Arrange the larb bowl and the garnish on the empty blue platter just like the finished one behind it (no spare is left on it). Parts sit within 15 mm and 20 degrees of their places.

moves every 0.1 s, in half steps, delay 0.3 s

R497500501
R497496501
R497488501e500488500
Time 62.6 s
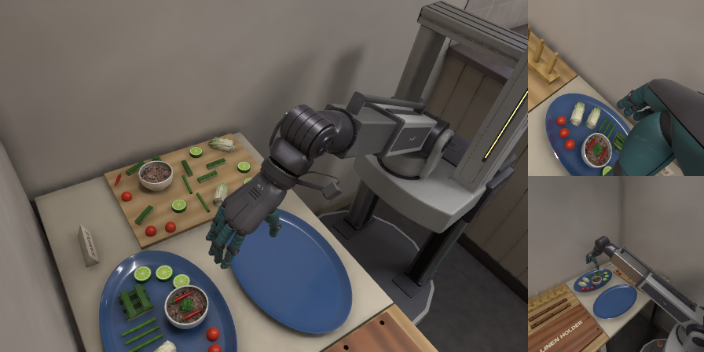C544 R505648356500600500421500438093t515490622i521603619m504605623r487605619l472601598e540608392

R497478501e500478500
R497468501e500468500
R497458501e500458500
R497448501e498448499
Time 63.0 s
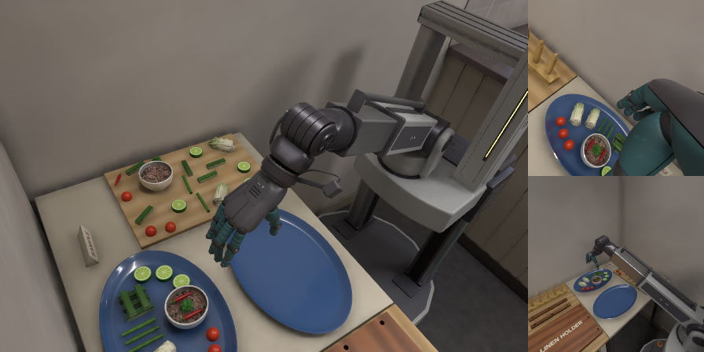C544 R505645356500600500421500438093t515490622i521603619m504605623r487605619l472601598e540606392

R499446502e500446500
R500452500e500452500
R498454499e501454498
R497456501e498456499
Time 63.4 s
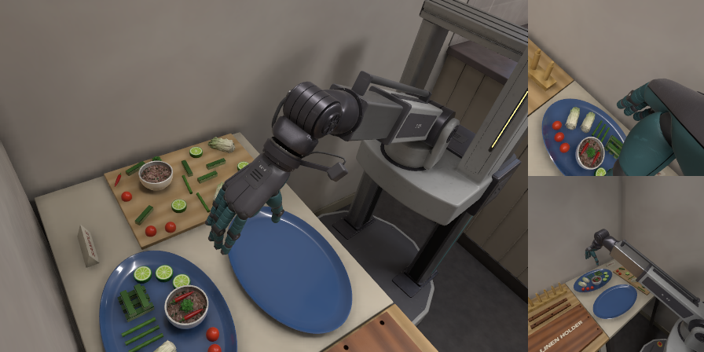C544 R505635356500600500421500438093t515490622i521603619m504605623r487605619l472601598e540595392

R497456501e500456500
R497458501e500458500
R497462501e500460500
R497460501e500460500
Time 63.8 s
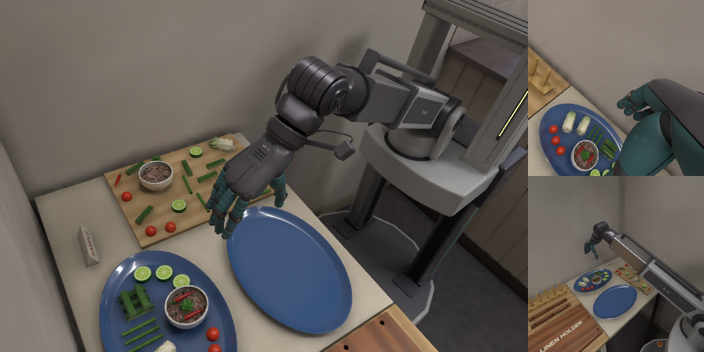C544 R505625356500600500421500438093t515490622i521603619m504605623r487605619l472601598e540585392

R497458501e500458500
R497458501e500458500
R497460501e500460500
R498462499e501462498
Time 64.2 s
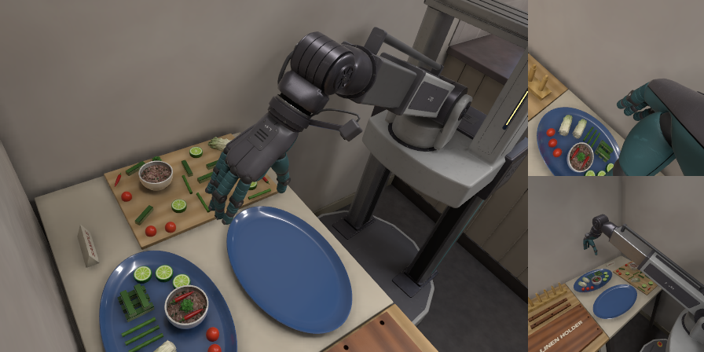C544 R505616356500600500421500438093t515490622i521603619m504605623r487605619l472601598e540576392

R498462499e501462498
R497462501e500462500
R497462501e500462500
R497462501e500462500
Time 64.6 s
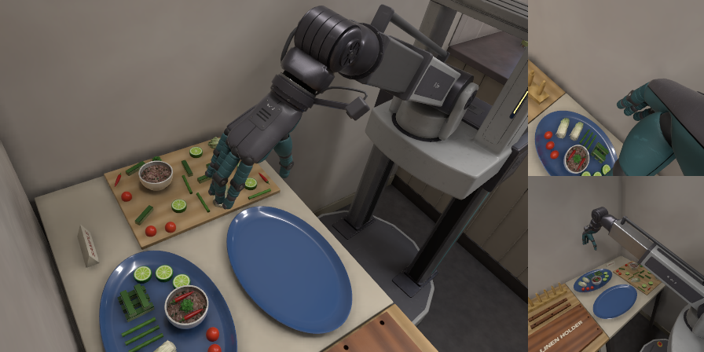C544 R505607356500600500421500438093t515490622i521603619m504605623r487605619l472601598e540568392

R497468501e500466500
R497476501e499474502
R497488501
hold
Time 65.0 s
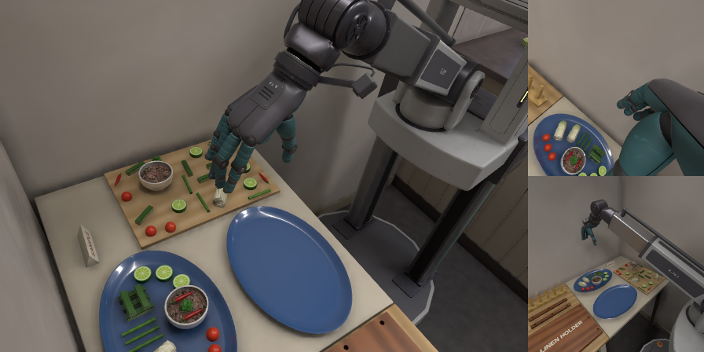C544 R505599356500600500421500438093t515490622i521603619m504605623r487605619l472601598e540560392

hold
hold
hold
hold
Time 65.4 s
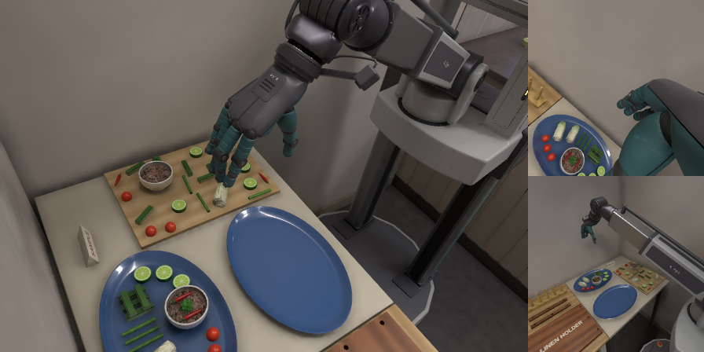C544 R505598356500600500421500438093t515490622i521603619m504605623r487605619l472601598e540558392

B497499495
B489496483
B478491468
B468488453
B459486442
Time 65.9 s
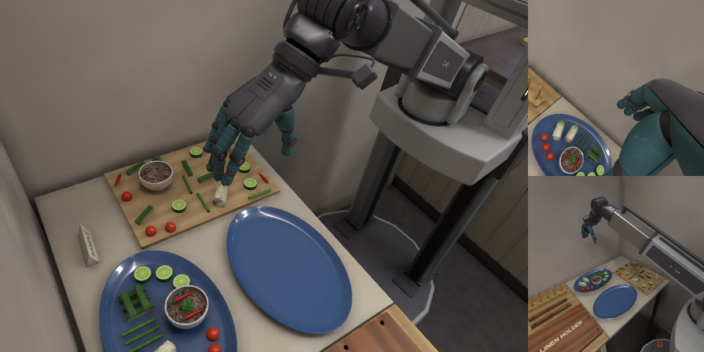C544 R503598360500600501420500440093t515490622i521603619m504605623r487605619l472601598e539558396

B454485434
B453484432
B455484433
B458485438
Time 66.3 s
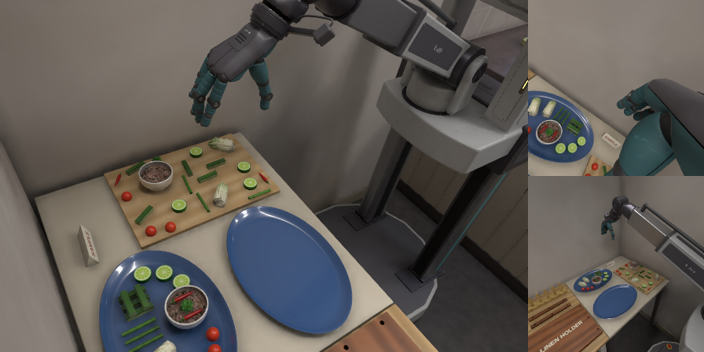C544 R493598399500600500411500454093t515490622i521603619m504605623r487605619l472601598e535558428

B464487447
B474491461
B485495477
hold
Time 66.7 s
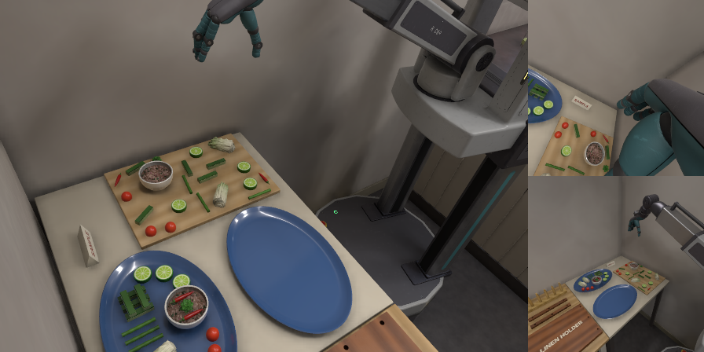C544 R490597443500600500404500471093t515490622i521603619m504605623r487605619l472601598e536558464

hold
hold
hold
hold
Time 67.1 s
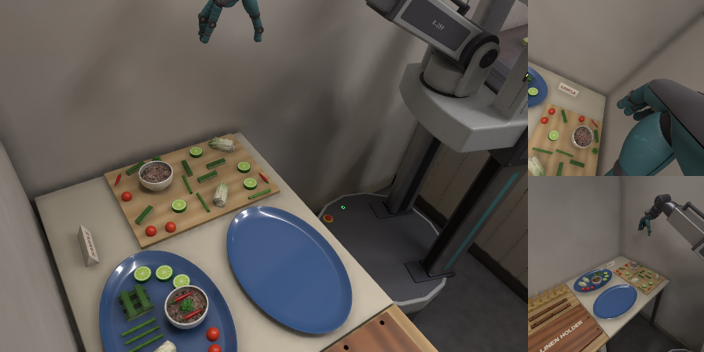C544 R490598452500600500403500475093t515490622i521603619m504605623r487605619l472601598e537558471

hold
hold
hold
Ri499500500m500490501r500496501
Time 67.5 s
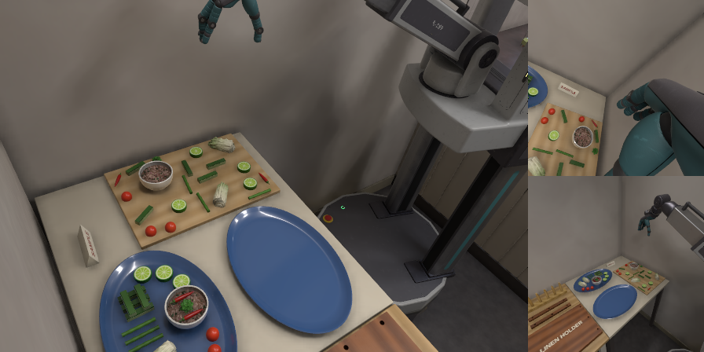C544 R490598452500600500403500475093t515490622i521603619m504605623r487605619l472601598e537558471

Ri497500500m500468497r500473503l501488505
Ri495500500m501444480r501446490l504462505
Rm502449469r503439468l508441489
Rm501469473r504457458l508448470
Ri499500500r502481473
Rm501495492r501495490l503491484
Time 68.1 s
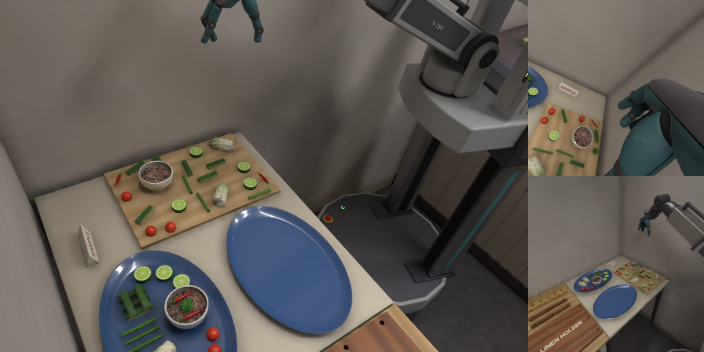C544 R490598452500600500403500475076t515490622i517603619m505559613r488562617l474575605e537558471

Rm501496494r500499497
R487500510t500503500i500498501r500499495l502499495
R462500527500498500500t500506500i499495502m500499498
R437500545t500509500i499492502
